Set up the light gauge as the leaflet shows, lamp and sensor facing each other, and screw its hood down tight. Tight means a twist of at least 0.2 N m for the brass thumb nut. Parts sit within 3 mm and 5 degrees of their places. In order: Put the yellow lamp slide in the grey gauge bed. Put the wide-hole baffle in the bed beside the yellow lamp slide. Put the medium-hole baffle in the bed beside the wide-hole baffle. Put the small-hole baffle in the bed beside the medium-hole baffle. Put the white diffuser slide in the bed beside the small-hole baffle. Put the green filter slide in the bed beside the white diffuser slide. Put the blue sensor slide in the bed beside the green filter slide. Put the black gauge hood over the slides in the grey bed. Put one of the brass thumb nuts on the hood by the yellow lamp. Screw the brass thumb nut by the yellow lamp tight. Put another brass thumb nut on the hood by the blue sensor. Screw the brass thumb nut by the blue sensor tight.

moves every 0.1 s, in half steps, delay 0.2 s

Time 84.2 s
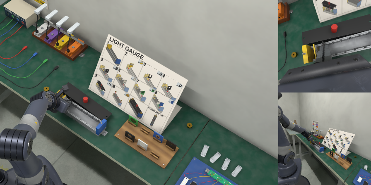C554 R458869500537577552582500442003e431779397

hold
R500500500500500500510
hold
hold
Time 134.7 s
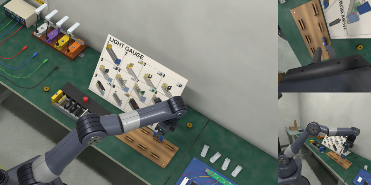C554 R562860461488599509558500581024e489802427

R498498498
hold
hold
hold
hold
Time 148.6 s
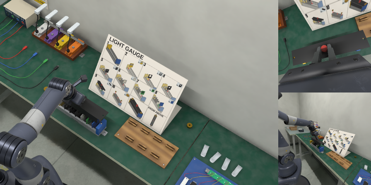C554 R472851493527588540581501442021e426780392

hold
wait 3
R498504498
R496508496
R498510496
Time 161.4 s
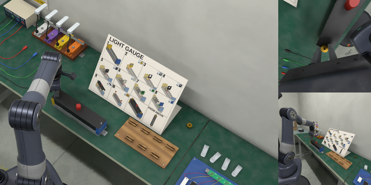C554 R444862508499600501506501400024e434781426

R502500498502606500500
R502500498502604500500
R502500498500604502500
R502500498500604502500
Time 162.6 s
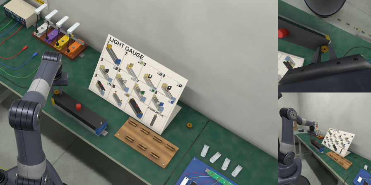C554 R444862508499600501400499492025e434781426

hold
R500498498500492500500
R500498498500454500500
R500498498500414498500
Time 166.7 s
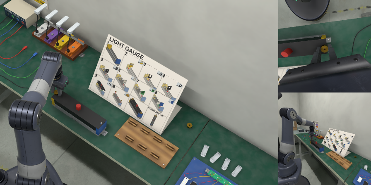C554 R444862508499600501410499543024e434781426

R502500498500606500500
R502500498502608502500
R502500498502610502500
R502500498500610502500
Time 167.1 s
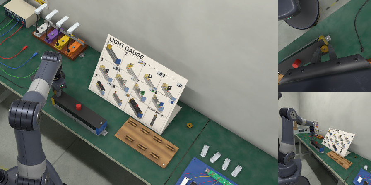C554 R444862508500600501453499588024e434781426

R502498498500610500500
R502500498500610500500
R502498498502610500500
R502498498502610500500
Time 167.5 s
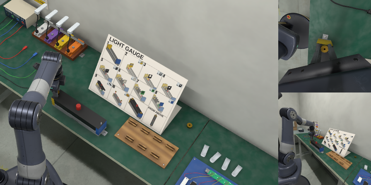C554 R444863508500600501523499597024e434781426

R502498498502608502500
R502498498500610502500
R502500498500610500500
R502500498500610500500
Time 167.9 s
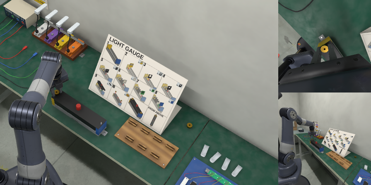C554 R444863508500600501591500541024e434781426

R502498498502610502500
R502498498502610500500
R502498498500610500500
R502500498500610502500
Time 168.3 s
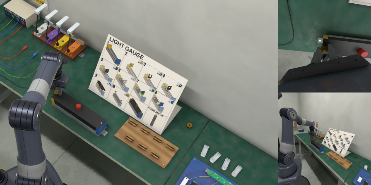C554 R444863508500600501592501460024e434781426

R502500498502610502500
R502500498502610500500
R502498498502610500500
R502498498502610500500
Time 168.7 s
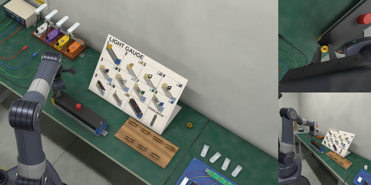C554 R444863508499600500543501409024e434781427

R502498498502610500500
R502498498502608500500
R502498498502610500500
R502500498502610500500
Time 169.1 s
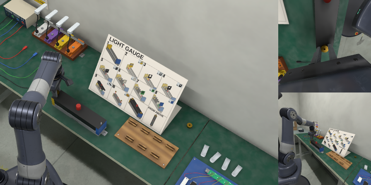C554 R444863508500600501453500412024e434781426

R502498498500612500500
R502498498500602502500
R502498498502562500500
R502498498500524500500
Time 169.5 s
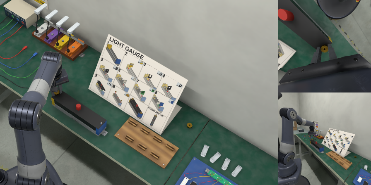C554 R444863508500600501406500465024e434781426

R502498498500504500500
hold
R502498498500500500510
hold
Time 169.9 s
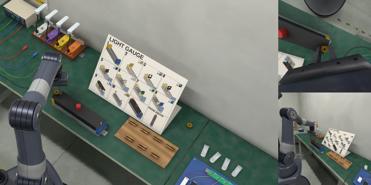C554 R444863508499600501400499493024e434781426

hold
hold
R500500498500490500500
R500500498500452500500
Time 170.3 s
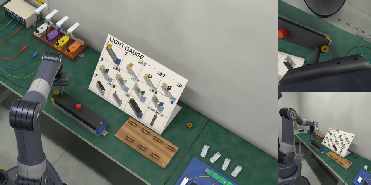C554 R444863508499600501400499493034e434781426

R500500498500414498500
R500498498500396498500
R500498498500390500500
R502498498500390500500
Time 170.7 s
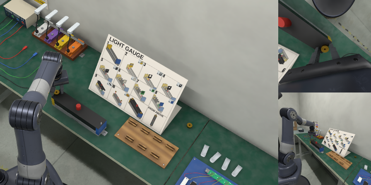C554 R444863508500600501408500460034e434781426

R502500498500392500500
R500500498500390500500
R500498498500390498500
R500498498500390498500
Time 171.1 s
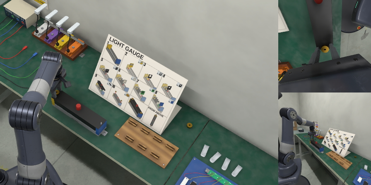C554 R444863508499600501476501403034e434781426

R500498498500390500500
R500500498498392500500
R502500498500392498500
R500500500500390498500
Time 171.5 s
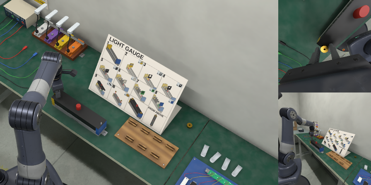C554 R444863508499600501555501417034e434781426

R500498498500390500500
R500498498498390500500
R502498498500390498500
R500500498500390498500
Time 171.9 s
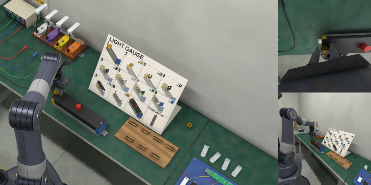C554 R444863508499600501599501483034e434781426

R500500498500390500500
R500498498500390500500
R502498498500392498500
R500498498500392498500
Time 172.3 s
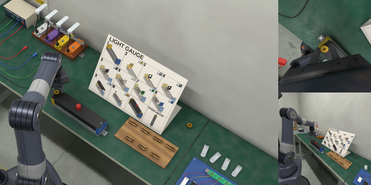C554 R444863508499600501579500562034e434781426

R500500498500390498500
R500500498500390498500
R500498498500390500500
R500498500500390500500
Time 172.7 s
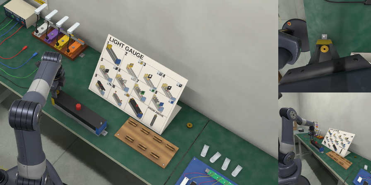C554 R444863508500600501508499600034e434781426

R502498500500390498500
R502500498500390498500
R500500498500400498500
R500498498500438500500
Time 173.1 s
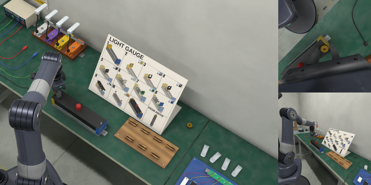C554 R444863508500600501433499574034e434781426

R500498498500476500500
hold
hold
R500498498500502500466
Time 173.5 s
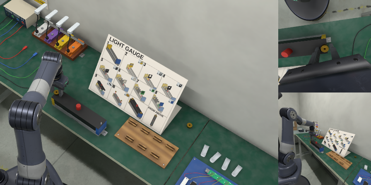C554 R444863508500600501410499543034e434781426

hold
R500500498500500500500
R502500498
R502500498500508500500
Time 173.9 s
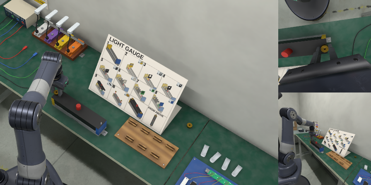C554 R444863508500600501410499543025e434781426

R502500498500546500500
R502500498500586502500
R502500498500604502500
R502500498502610500500
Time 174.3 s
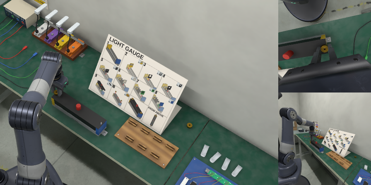C554 R444863508500600501422499563024e434781426

R502500498502610500500
R502500498502610502500
R502500498500608502500
R502500498500610500500
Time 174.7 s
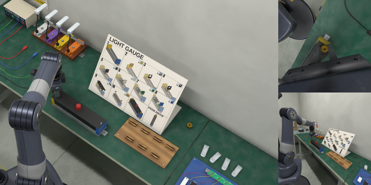C554 R444863508500600501483499599024e434781426

R502500498500610500500
R502500500502610500500
R502500500502610500500
R502500500502610500500
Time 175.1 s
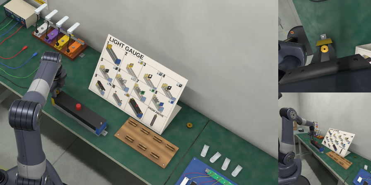C554 R444863508500600501560500580024e434781426

R502500500502610502500
R502500500502610502500
R502500500502608500500
R502500500502610500500
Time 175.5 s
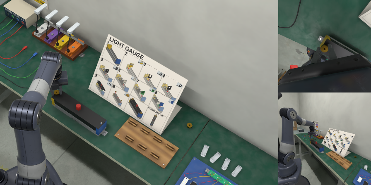C554 R444863508500600501600500500024e434781426

R502500500502610500500
R504500500502608500500
R504500500502608502500
R504500500502610502500
